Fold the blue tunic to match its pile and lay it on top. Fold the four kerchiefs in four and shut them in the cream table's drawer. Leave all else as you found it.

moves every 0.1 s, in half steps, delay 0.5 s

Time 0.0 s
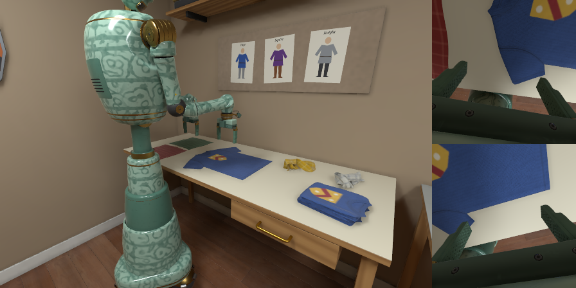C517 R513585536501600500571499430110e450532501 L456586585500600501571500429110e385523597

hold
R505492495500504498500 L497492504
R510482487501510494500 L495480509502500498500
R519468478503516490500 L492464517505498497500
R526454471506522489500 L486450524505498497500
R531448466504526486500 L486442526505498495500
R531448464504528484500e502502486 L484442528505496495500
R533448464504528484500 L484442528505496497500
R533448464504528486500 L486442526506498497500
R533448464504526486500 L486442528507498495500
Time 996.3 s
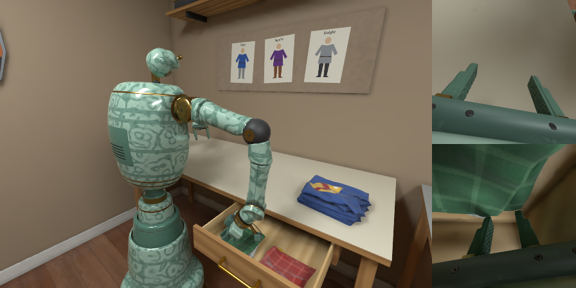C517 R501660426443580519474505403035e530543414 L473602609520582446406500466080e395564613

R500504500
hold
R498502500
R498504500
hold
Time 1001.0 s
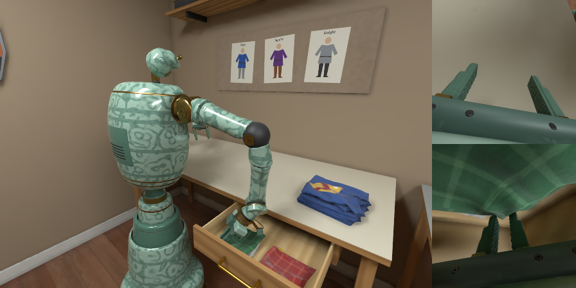C517 R502662427440580504500506400018e530546416 L473602609520582446406500466080e395564613

R502484500
R500480500500500500503
R500480502
R500480500
R500482500
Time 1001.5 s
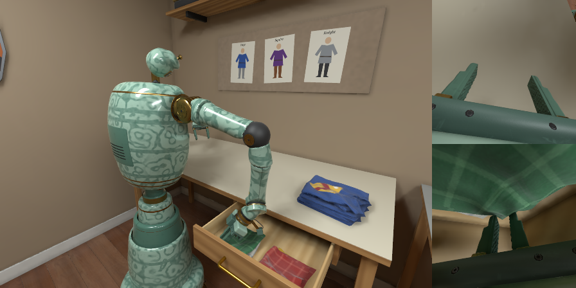C517 R502661427440580505501506400018e530546416 L473602609520582446406500466080e395564613

R500488500
hold
hold
hold
R500494498503498494500
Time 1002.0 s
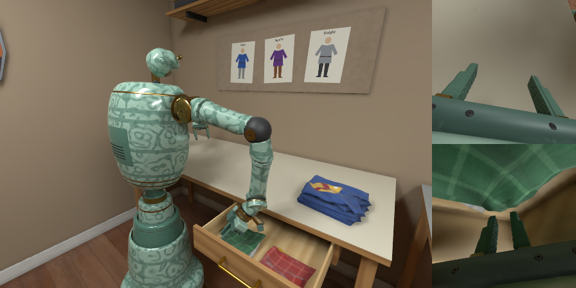C517 R503656427440580505501506400021e531540415 L473602609520582446406500466080e395564613

R503484496506496489506
R505474495508494483500
R506470497511492477505
R506468497514490476500
R506466497514490476505
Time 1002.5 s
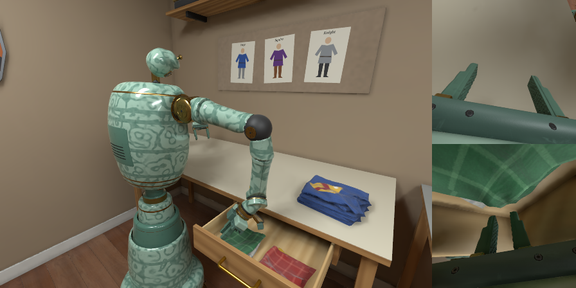C517 R503655427441580505501507400021e531540415 L473602609520582446406500466080e395564613

R508466497514492476500
R509466495514492476505
R509466493513490478500
R509468493511486479508
R510472489504480484500
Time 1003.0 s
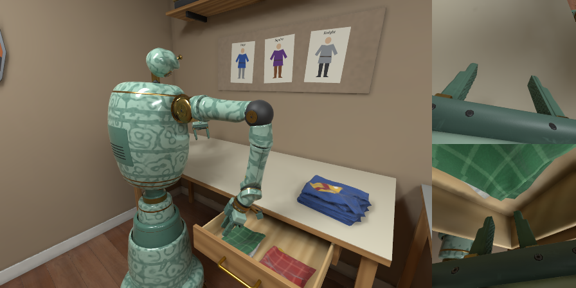C517 R504647426458590510511516402037e531525414 L473602609520582446406500466080e395564613

R512474486499474490508
R517476482497472492500
R517476480497472490507
R515476480497474490500
R515476482497474492508
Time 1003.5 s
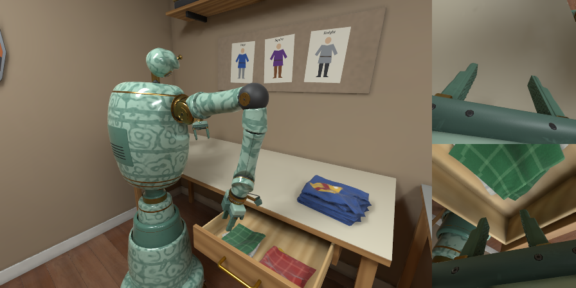C517 R507639424475595516525522406050e525515411 L473602609520582446406500466080e395564613

R517478482495472491500
R517476482495472489508
R517476482497474492500
R517476482497474492504
R512482486497478492500
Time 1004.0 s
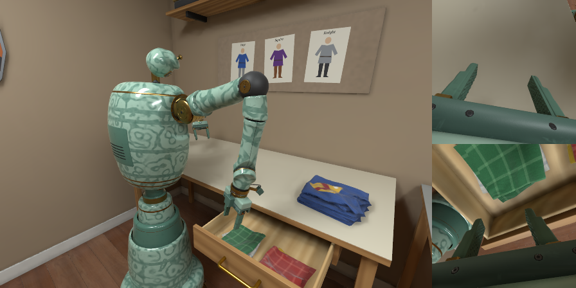C517 R512631419481598507553516416073e526505415 L473602609520582446406500466080e395564613

R510486489499486494500
R505492495500492498500
hold
R500500498
hold
